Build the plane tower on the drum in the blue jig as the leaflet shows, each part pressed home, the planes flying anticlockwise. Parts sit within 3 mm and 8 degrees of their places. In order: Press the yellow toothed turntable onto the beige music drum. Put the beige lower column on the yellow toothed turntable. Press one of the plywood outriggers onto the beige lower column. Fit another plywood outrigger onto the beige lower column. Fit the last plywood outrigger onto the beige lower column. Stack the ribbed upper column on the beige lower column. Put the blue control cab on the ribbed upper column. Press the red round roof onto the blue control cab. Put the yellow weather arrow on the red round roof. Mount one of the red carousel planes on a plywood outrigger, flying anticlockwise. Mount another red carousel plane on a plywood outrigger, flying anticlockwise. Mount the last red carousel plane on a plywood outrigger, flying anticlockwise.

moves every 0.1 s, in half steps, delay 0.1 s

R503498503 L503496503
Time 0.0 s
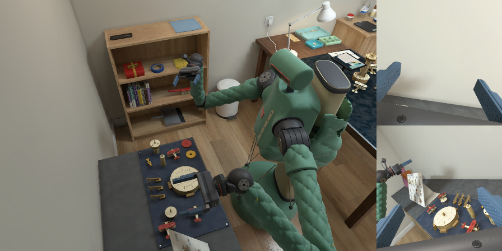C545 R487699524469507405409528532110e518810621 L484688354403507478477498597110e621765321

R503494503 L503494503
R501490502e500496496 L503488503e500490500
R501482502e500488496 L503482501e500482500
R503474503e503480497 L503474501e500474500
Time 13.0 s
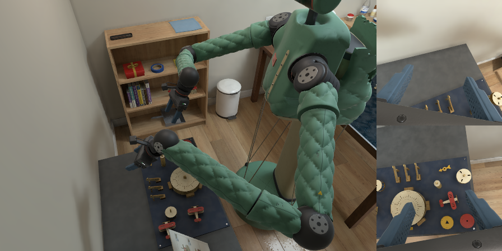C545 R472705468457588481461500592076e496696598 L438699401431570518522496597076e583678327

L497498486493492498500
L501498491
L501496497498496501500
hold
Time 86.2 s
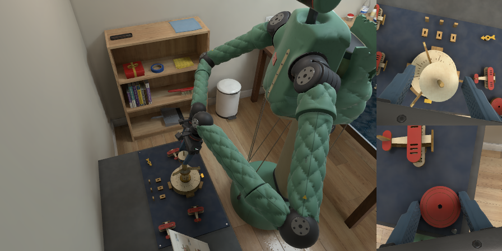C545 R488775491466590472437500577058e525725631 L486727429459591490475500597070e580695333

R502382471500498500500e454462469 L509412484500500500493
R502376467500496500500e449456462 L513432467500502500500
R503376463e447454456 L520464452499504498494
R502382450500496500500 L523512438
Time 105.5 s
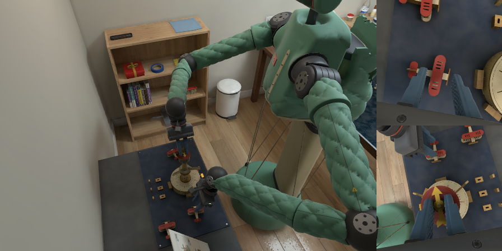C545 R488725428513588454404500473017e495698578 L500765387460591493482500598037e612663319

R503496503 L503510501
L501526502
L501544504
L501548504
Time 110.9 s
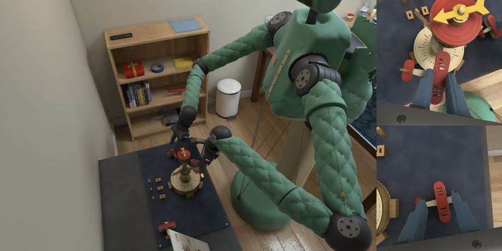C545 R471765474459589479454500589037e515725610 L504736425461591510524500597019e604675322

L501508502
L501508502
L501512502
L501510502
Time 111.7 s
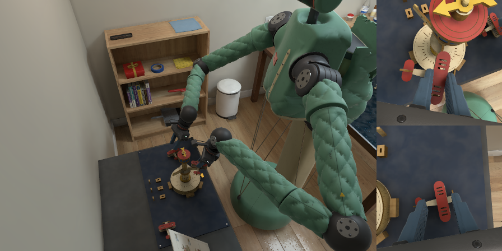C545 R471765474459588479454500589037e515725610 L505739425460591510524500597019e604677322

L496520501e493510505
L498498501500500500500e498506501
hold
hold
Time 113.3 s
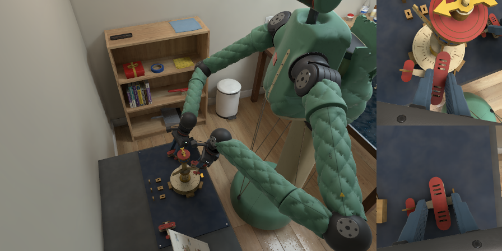C545 R470776474459589479454500589037e518729609 L504739425460591511525499597019e604676322

R503498503500500500463 L501500502499498498517
hold
hold
hold
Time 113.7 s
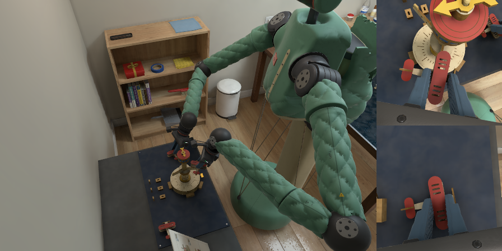C545 R471776474459589479454500589019e519730609 L504740425461591510524499597036e604677322

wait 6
R501498502 L501498502
hold
hold
R503488501 L499488498
R502472499500496500500 L498472494
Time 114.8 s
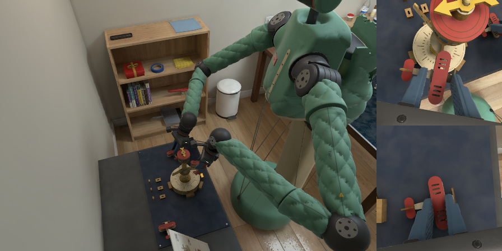C545 R471776474459589479454500589018e519730609 L504739425461591510524499597036e604677322

R504444494500490500500 L490444485500496500500
R507416491500484500500 L483422472501492502500
R511388483500476500500e459444494 L471418453499486503500
R511382479500470500500e455436494 L464436441498484501500
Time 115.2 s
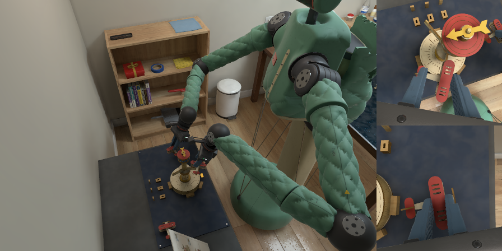C545 R472760472461589474445500583018e513722610 L500726419460591508519499598036e605668320

R513388472500462500500 L456478429500480500500
R517404466500452500500 L450522421501478502500
R519426460500444500500 L446560416499478503500
R520446458500438500500 L446580416499478503500
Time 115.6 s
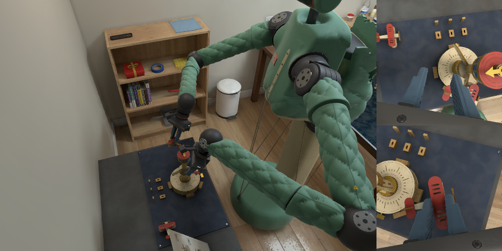C545 R474742466469589465424499566018e507712609 L491726405459591503506499600036e607664319

R523458455499434498500 L445592414499476503500
R525460454497432499500 L447592413499476503500
R526462456497432499500 L447590413499476503500
R525464458500432500500 L449588417499476503500
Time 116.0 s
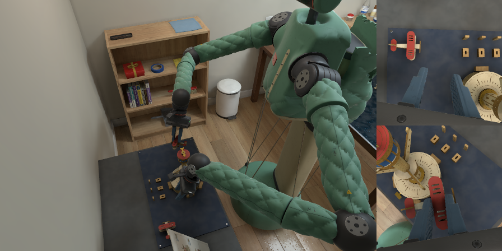C545 R478734456488589455403500525018e501703606 L479745387458591496490499599036e606670320

R524472461500436500500 L452586420499478503500
R520482464500444500500 L458574430499482503500
R517504476500458500500 L471550451498486501500
R513518484498472501500 L483530472498492501500
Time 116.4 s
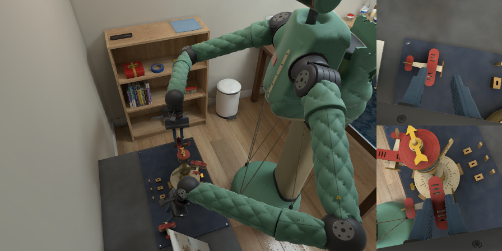C545 R482730448508589455402500482018e497697598 L469762371458590490475499597036e604680323

R507524495498486501500 L495512491498496501500
R504520500
R503510503
L501496502
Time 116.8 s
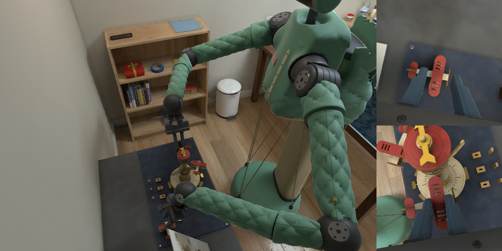C545 R483735446512588455404499473018e497699596 L468765369458590488473500596036e603684324

R501498502
hold
L503496501
hold
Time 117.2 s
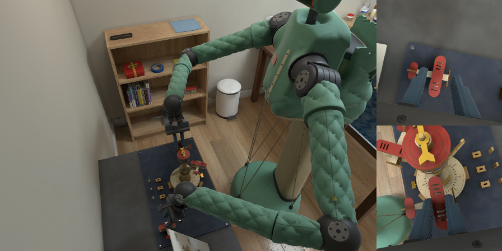C545 R483735446512588455404499473018e497699595 L468765368458590488473500596036e602684324

R501498504
R501500502
R501504502
R501508502501498502500
R501508502
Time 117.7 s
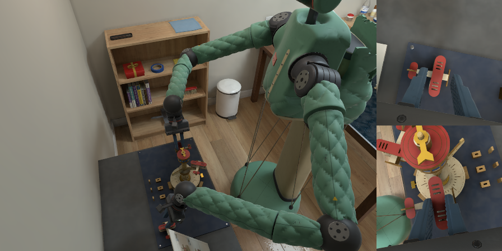C545 R483736446512588455404499473018e497699595 L468765369458590488473500596036e603684324

R503508501
R503508501
R503508503
R503508503
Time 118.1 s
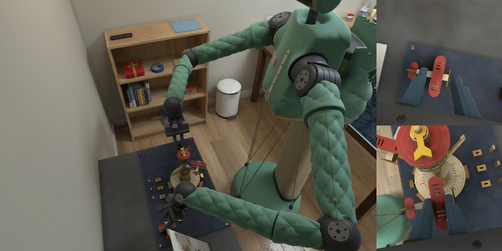C545 R483738446512589455404499472018e498700595 L468765369458590488473500596036e603684324

R503510501
R502514499
R504516499
R504520499
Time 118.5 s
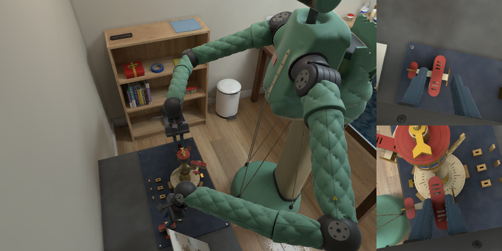C545 R483739447512588455404499472018e498701596 L468765369458590488473500596036e602684324

R505524496
R505524496
R504496499500500500500
hold
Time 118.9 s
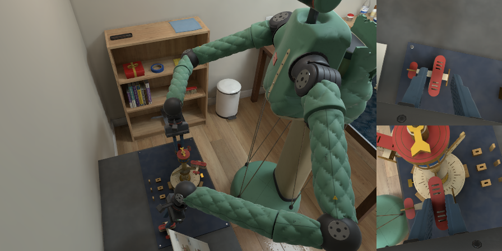C545 R483740447512588455404499472019e498701596 L468765369458590488473500596036e602684324

hold
R503498503
hold
hold
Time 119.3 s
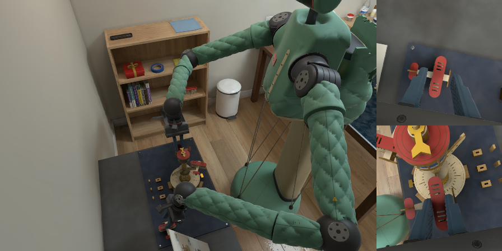C545 R483739446512589455404499472018e498701595 L468765368458590488473500596036e603684324

hold
R503498501 L503512501
L503528503
L503542503
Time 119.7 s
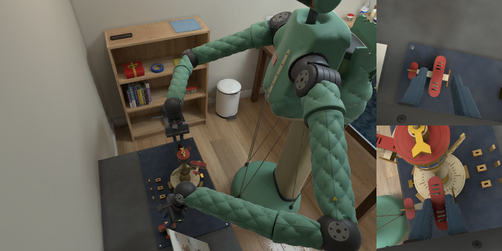C545 R483739446512588455404499472018e498701596 L468766368458590488473500596036e603685324

L501546504
L501536504
L503518501
L503504501
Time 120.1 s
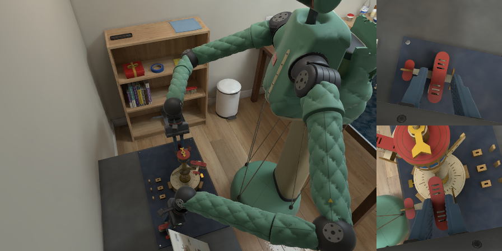C545 R483739446512588455404499472018e498701596 L468775369459590489473500596036e602690326

hold
hold
R503498501500500500517 L503498501500500500464
hold
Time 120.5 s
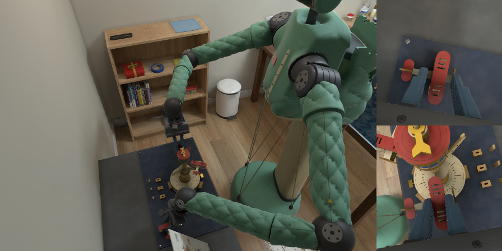C545 R483739446512588455404498472018e498701596 L468776369458590488473500596036e602690326

hold
hold
hold
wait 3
R503490501 L501488504500504500500
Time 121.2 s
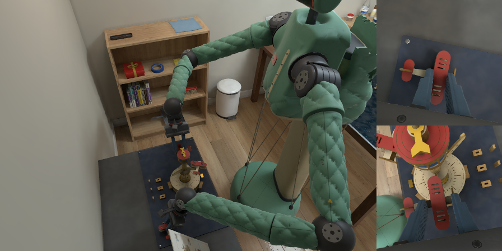C545 R483740446512588455404499472035e498701595 L468776369458590488473500596019e602690326

R503480503500500500503 L501480508500508500500
R504468511500504500500 L501464515500520500500
R504460522500512500508 L503450525500534500500
R506458543502524499500 L501438536500550500500
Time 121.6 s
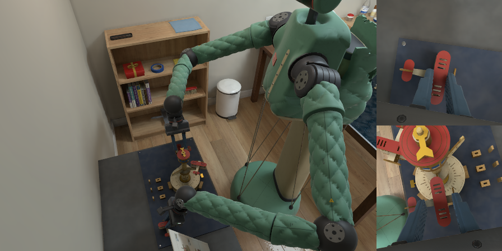C545 R483736447511589455403499474044e497700596 L468772371458590493483500598019e602688325

R509464563502534499508 L500438545500560500500
R512478586504544499500 L495442549500564500500
R514490597504552500506 L490446551501566502500
R512498592504550499500 L485454551502568499500
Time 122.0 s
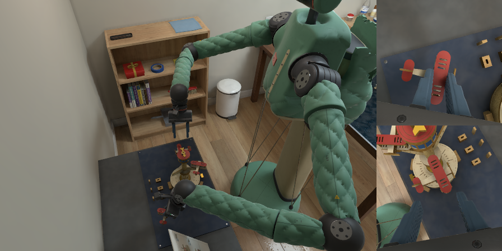C545 R485730464497590456400499505057e501697613 L467759381459590513530500595019e602680323

R511500577504544499500 L483456550502570499500
R508498553504530499500 L480460548500568500500
R507498534502518499500 L480460548501568502500
R505498518500508500500 L482460548500570500500
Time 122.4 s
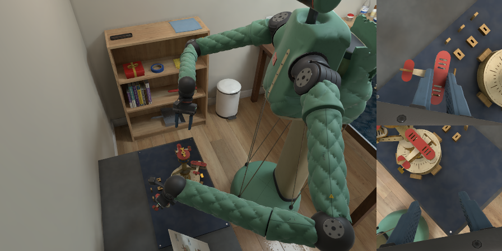C545 R486730475488590459404500528057e504698621 L463752389468590529567500574019e597682324

R503498507500502500503 L486460546500568500500
L493458550500568500500
L503458546500568500500
L517458545500568500500
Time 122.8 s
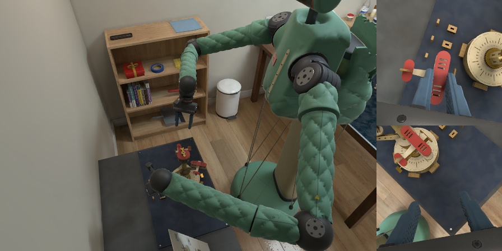C545 R486730476487590459405500530060e505698623 L460745399485590541594500535019e587689328

L527458543500568500500
L536458542500568500500
L537460541500570500500
L539460539500568500500
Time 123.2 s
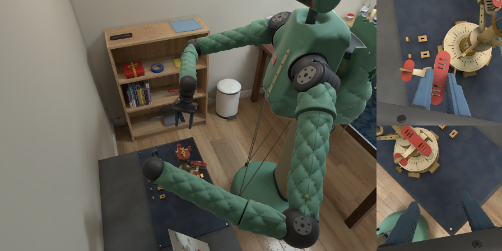C545 R486730476487590459404500530060e505698623 L466737407506590543599500487019e579691332

L538460537500568500500
L535470536500562500500
L531482531499554498500
L525502525499542498500
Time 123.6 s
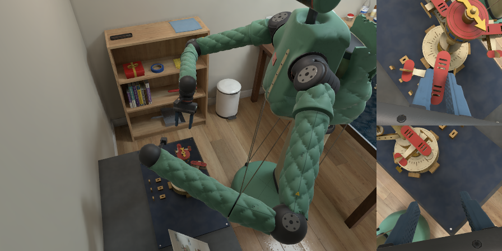C545 R486730476487590459404500530060e505698623 L473731414524590536583501444019e572692335

L517518515500528500500
L509526507500514500500
L505522502
L503512501
